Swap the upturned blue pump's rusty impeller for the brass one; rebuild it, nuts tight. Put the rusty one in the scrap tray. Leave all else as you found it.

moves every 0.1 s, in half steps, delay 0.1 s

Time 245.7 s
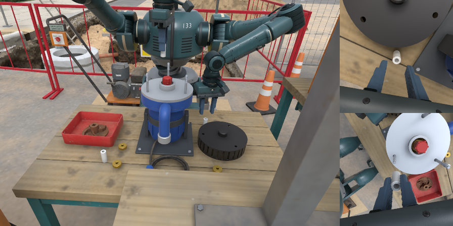C532 R498551439499600500474500403015e427505459 L541615439500600500402500478035e606526456

R514514494500506498500
R502504498500502498500
hold
hold
R500502500
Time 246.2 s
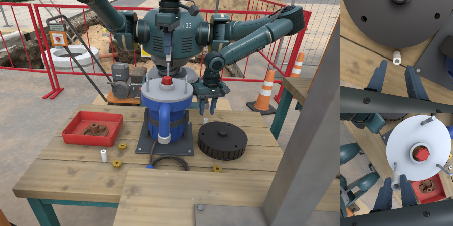C532 R500552438500600500471500404015e428505458 L541615439500600500403500477035e606527456

R500506500
R500508502
R500510502
R500512500
R500512500
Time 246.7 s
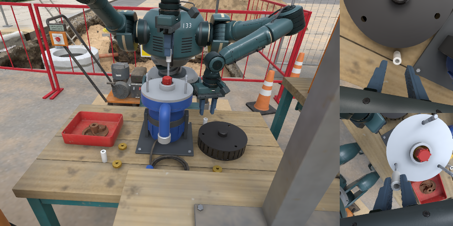C532 R500555438500600500472500404015e428506458 L541614439500600500403500478035e606527456

R500512500
R500510500
hold
hold
hold
R500510500 L500514500
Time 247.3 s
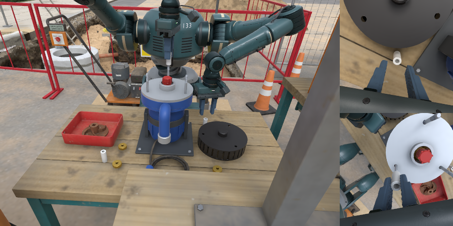C532 R500556438500600500471500404015e428507457 L541614439500600500403500478035e606527456

R500522500 L498528500e502524490
R500542500 L500542500e502542486
R500556500 L500546502e500540486
R500554500 L500536502
R500542500 L500520500
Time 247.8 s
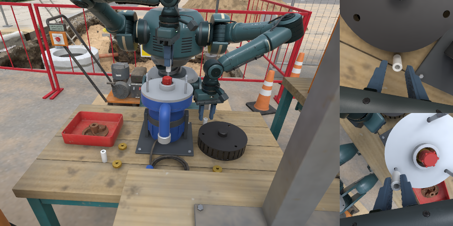C532 R500566438500600500471500404015e427510455 L541623439500600501403500478035e606534452

R500528500 L500510500
R500518500 L500506500500500500465
hold
L500502500
hold
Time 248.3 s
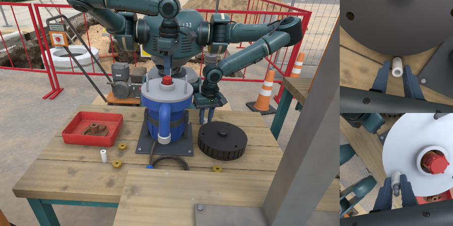C532 R500571438500600500471500404015e427512454 L541626439500600500403500478021e605535452

hold
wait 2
L500498500
L500490500
L500476498
L500466498
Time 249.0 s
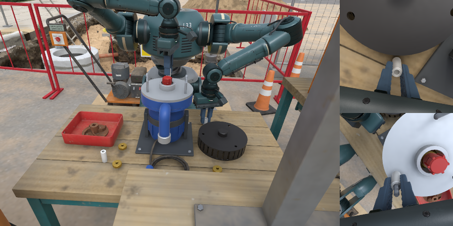C532 R500571438500600500471500404015e427512454 L541624439500600501403500478016e606534453

L500464500
L500468500
L500482500
L500494500
hold
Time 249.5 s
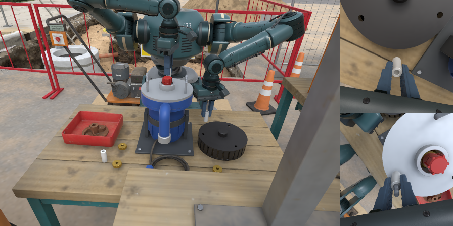C532 R500571438500600500471500404015e427512454 L541617439500600500403500478016e607531455

L500500498
R500506500500500500519
hold
R500502500
L500500500498500500500
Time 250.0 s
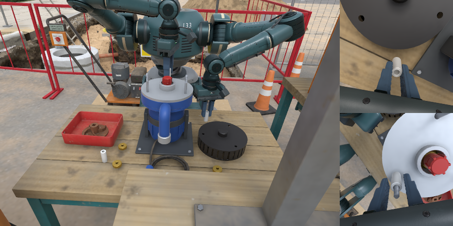C532 R500572438500600500471500404034e427512454 L541617439500600501403500478016e607531455

hold
hold
R500496500
R500484500
R498466500500502500500 L500498500500502500500
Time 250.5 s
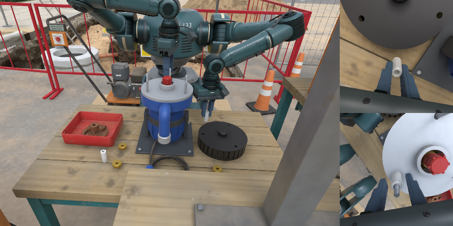C532 R500570438500600500471500404034e427511454 L541617439500600500403500478016e607531455

R498436498500504500500 L500486500500510500500
R492416492500506500500e503468522 L500468500500520500500
R471432469500506500500 L500440500500540500500
R446462442500508500500 L500414500500558500500
R424488422500508500500 L498394498500572500500e511458530
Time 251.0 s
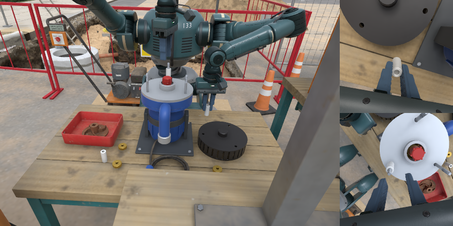C532 R494554432500600500466500406034e424507458 L541604439500600500400500506016e609527458

R416502414500508502500 L498386498500578500500
R414512414500508502500 L494384494500580500500
R415520412500508502500 L490384486500582500500
R418540416500508500500 L481386477500582498500
R428560426498508500500e478534489 L473392469500582498500
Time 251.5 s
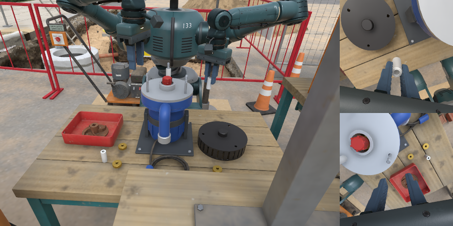C532 R471559409500600501459501409034e415516456 L538573436500600500431500572016e609518463

R440584438498506502500e480538489 L465398461500582500500
R451600449498506502500e482546485 L459406453500582500500
R457610457500508500500e484550486 L448424438500586500500
R461612461500508500500 L436446426498588500500
R463612463498508500500 L432476422498580500500
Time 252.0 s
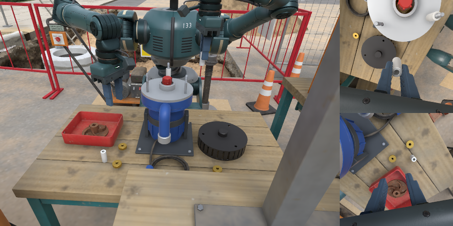C532 R459582396500600501453501412034e411525454 L528551424500600501495499600016e596513456

R463610463498506500500 L438498428498570500500e415508460
R465604463500506500500 L455514449498550500500e443510474
R469594467500506500500 L477522469498532500500
R479568477498504500500 L492518486498516500500
R486544486498502500500
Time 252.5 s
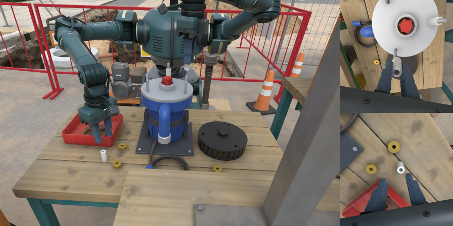C532 R449611386500600501448500415034e411542449 L516552410500600500543500590016e578516447

R494518494
R498506498
R500500500
hold
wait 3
R502498500
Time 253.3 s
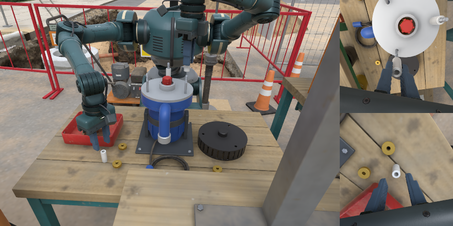C532 R448614385500600500448500415034e411543449 L516552410500600500543500590016e578516447

hold
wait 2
L500502498
L500506498
L500508500
L500510500
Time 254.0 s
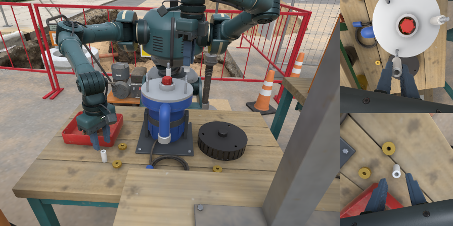C532 R448613385500600500448500415034e412543449 L516553410500600500543500590016e578516447

L500512500
L500512500
L500510500
L500508500
hold
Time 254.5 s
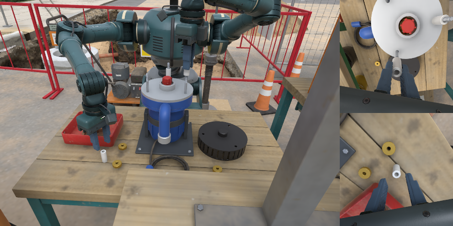C532 R448613385500600500448500415034e412543449 L516556410500600500543500590016e579517447

hold
hold
R500512500 L500510500
R500528500 L500524500
R500542500 L500544500
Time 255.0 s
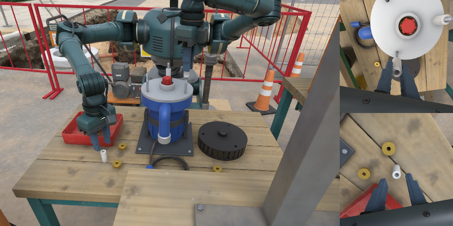C532 R448615385500600500448500415034e412544448 L516557410500600500543500590016e579518446

R500544500 L500556500
R500536500 L500554502
R500522500 L500542500
R498510500 L498526500
R498504500500500500465 L500518500
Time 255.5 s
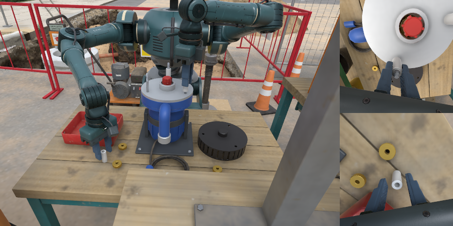C532 R448624385500600500448500415034e413549448 L516570410500600500543500590016e582524444

R500502500
R500502500
R500502500
hold
hold
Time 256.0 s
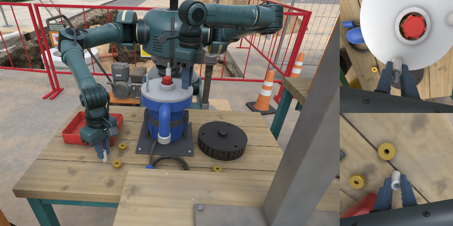C532 R448625385500600500448500415015e413549448 L516571410500600500543500590016e582524444

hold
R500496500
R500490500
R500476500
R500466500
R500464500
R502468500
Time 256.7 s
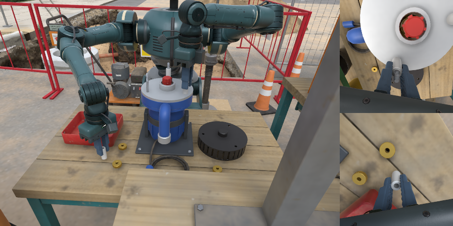C532 R448620385500600500448500415015e412547448 L516571410500600500543500590016e582524444

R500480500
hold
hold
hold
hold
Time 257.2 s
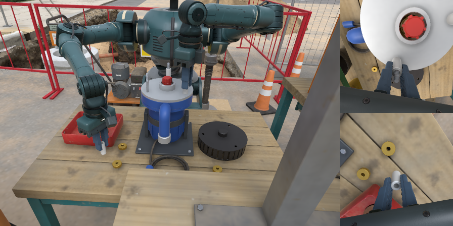C532 R448616385500600500448500415016e411545448 L516571410500600500543500590016e582524444

hold
R500502500
hold
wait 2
L500504500
L500506500500500500519
